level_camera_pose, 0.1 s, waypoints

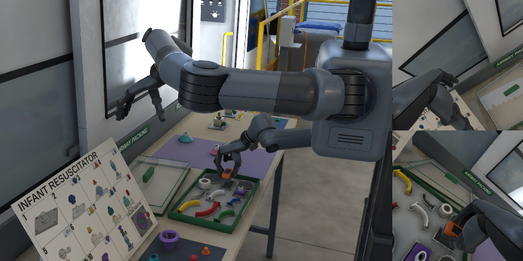R 131 711 1420, -4 100 3, -92 -5 39, 25, tips 16 23 124, 25 64 125, 6 65 124, -14 43 56. L -142 443 1234, 0 100 0, 97 0 -23, 96, tips 17 13 122, 29 -106 123, 6 -107 125, -18 -107 121. Camera 1624, 1 37 93, 100 -3 0
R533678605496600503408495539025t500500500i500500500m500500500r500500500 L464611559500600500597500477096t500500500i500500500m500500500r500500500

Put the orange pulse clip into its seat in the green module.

R533679604496600502408495539010t502518495i499489497m500493498
